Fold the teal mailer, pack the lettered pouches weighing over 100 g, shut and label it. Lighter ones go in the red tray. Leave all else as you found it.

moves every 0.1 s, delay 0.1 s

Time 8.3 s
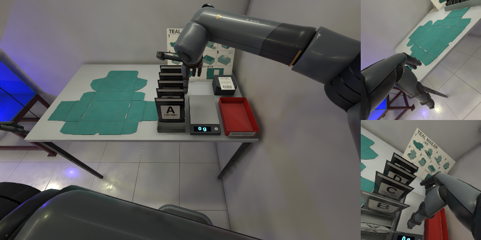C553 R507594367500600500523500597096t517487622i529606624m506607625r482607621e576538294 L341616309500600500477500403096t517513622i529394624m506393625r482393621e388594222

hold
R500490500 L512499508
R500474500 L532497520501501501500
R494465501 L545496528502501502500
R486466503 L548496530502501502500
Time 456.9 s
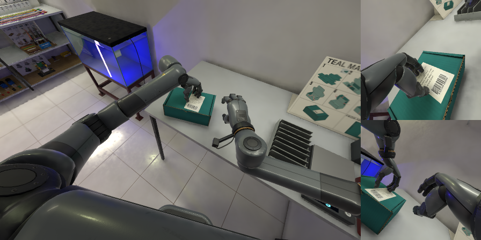C553 R543608342498570571507429570040t516519623i526575625m506575624r485575621e618582242 L513627379505600493420500441044t517483624i526423625m506423625r485423621e429595308

L501508500
L500508499
L499507499
hold
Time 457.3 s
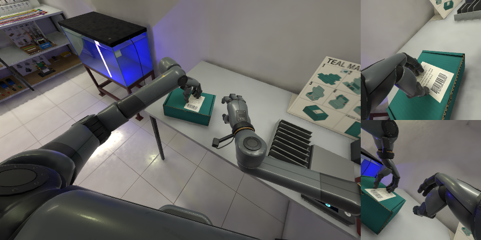C553 R543608342498570571507429570040t516519623i526575625m506575624r485575621e618582243 L513628380506600494420501441043t517483624i526423625m506425623r485423621e428595307

Lm500497502
hold
hold
R500500501 L498488499t500502500i500498500m500494503r500498500
L496471499t500503500m500493503
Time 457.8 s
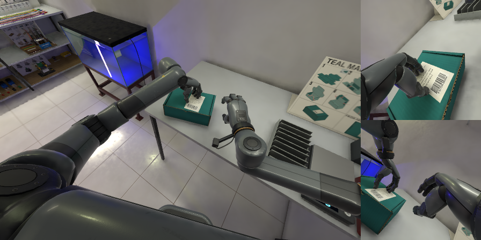C553 R543608342498570571507429570040t516519623i526575625m506575624r485575621e618582243 L513628380506600494420501441043t517483624i526423625m506425623r485423621e428595307

L488464500499500500500t500504500i500497500m500496500r500497500e489485507
L477469498t500502500m500500499
L464475497t500503500i500497500m500499499r500497500
L454480496m500499499
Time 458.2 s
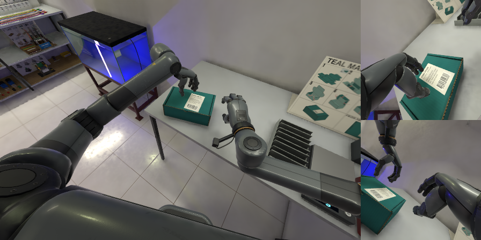C553 R543608342498570571507429570040t516519623i526575625m506575624r485575621e618582242 L506614379505600493420500441051t517487624i527420625m506419625r484419621e423591309

L448486496t500503500i500497500m500497499r500497500
L446490496m500498500
L445494496t500503500i500497500m500498500r500497500
L449497496499500500500
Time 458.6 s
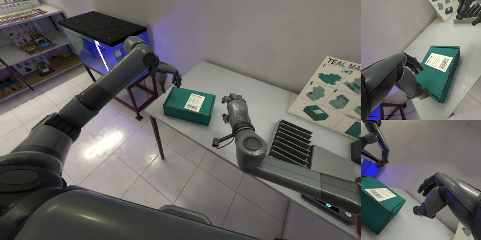C553 R543608342498570571507429570040t516519623i526575625m506575624r485575621e618582242 L484608377505600493419500441057t517490624i527417625m506416625r484416621e410588303

L468499497m500499500
L488500499
hold
hold
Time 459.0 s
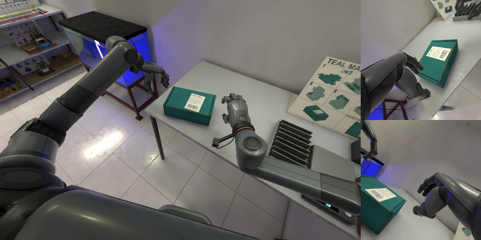C553 R543608342498570571507429570040t516519623i526575625m506575624r485575621e618582242 L472608376505600493419500441060t516491624i527415625m506415625r484415621e402587297

hold
hold
hold
hold
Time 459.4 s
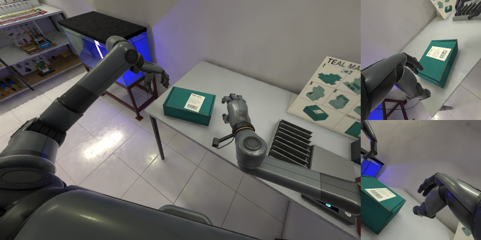C553 R543608342498570571507429570040t516519623i526575625m506575624r485575621e618582242 L472608376505600492419499441060t516491624i527415625m506415625r484415621e402587297

hold
hold
hold
hold
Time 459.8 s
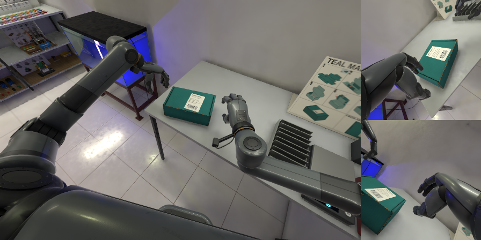C553 R543608342498570571507429570040t516519623i526575625m506575624r485575621e618582242 L472608376505600492419499441060t516491624i527415625m506415625r484415621e402587297

hold
hold
hold
hold
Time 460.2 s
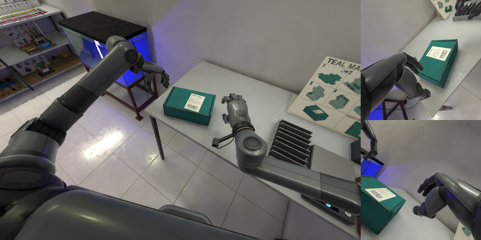C553 R543608342498570571507429570040t516519623i526575625m506575624r485575621e618582242 L472608376505600492419499441060t516491624i527415625m506415625r484415621e402587297

done
